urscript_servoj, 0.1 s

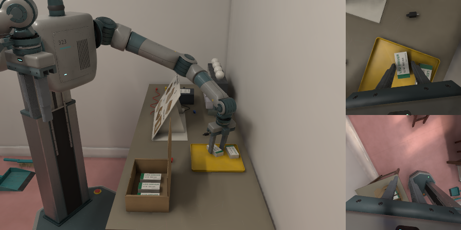R joints 107 71 -80 117 107 -110 -42, 465 -422 478, 0 0 -100, -100 0 0, 40. L joints 62 34 -82 64 -108 85 -1, 646 348 23, -18 11 -98, 52 86 0, 55. Torso joints 765. Base. Camera 1137 -848 817, -48 77 -43, 85 53 0
servoj([1.8621, 1.2454, -1.4006, 2.0345, 1.8607, -1.9192, -0.7246]) # right
rq_move(176) # right
servoj([1.0742, 0.6019, -1.4250, 1.1154, -1.8838, 1.4766, -0.0096]) # left
rq_move(145) # left
set_torso([0.765])
set_base([0.000, 0.000, 0.0000])

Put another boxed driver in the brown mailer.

servoj([1.0749, 0.6001, -1.4252, 1.1123, -1.8829, 1.4784, -0.0113]) # left
rq_move(193) # left
set_base([0.000, 0.000, -0.0004])
